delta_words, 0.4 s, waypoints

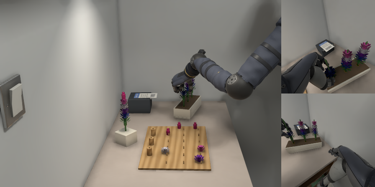R 441 548 1707, -45 86 -22, -49 -3 87, 96, tips 15 -12 123, 21 106 124, 4 106 125, -13 107 122, -28 104 102. L 177 523 1649, 18 91 38, 90 0 -43, 28, tips 15 -17 124, 15 -76 125, 6 -44 73, -10 -40 64, -22 -40 58. Camera 652, -1 30 95, 100 5 0

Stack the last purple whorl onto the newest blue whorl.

R right 0 tipaway 0t500500500i500500500 L left 2 up 64 near 8 ccw 1 open 1t500500500i500500500m500501501r500500501l500500501
